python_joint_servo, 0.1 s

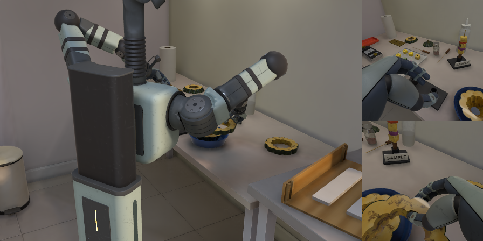R joints 122 30 41 107 24 15 17, 571 -98 116, 9 59 -80, 92 -36 -16, 22, tips 13 22 104, 20 56 105, 6 58 105, -8 36 47. L joints 161 41 28 138 34 21 35, 482 163 258, 35 -58 -73, -86 -51 0, 25, tips 13 -21 104, 20 -58 106, 5 -58 105, -9 -34 55. Torso joints 596. Base. Camera -884 -718 747, 80 47 -37, 51 -86 1
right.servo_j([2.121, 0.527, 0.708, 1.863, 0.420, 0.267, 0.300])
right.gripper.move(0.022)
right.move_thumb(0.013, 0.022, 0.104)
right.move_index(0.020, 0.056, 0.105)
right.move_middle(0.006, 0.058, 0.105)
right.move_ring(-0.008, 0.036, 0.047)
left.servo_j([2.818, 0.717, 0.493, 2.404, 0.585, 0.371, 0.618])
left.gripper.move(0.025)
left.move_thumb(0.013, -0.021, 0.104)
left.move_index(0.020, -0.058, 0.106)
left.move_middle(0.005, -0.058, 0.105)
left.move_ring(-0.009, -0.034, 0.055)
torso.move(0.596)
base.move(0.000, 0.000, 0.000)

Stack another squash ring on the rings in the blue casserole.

right.servo_j([2.115, 0.511, 0.715, 1.846, 0.423, 0.259, 0.309])
right.gripper.move(0.008)
right.move_thumb(0.018, 0.044, 0.097)
right.move_index(0.019, 0.048, 0.102)
right.move_middle(0.005, 0.048, 0.101)
left.servo_j([2.818, 0.718, 0.492, 2.404, 0.585, 0.371, 0.617])
left.gripper.move(0.026)
left.move_index(0.020, -0.059, 0.105)
left.move_middle(0.005, -0.059, 0.105)
